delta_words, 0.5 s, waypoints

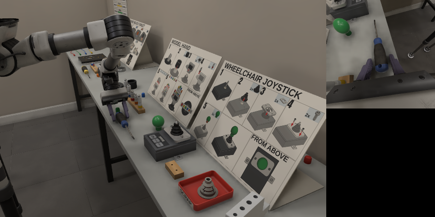R -199 524 1028, 29 70 -65, -91 0 -41, 48. Base. Camera 541, -2 43 90, 100 4 0

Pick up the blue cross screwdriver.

R tipaway 0 close 25
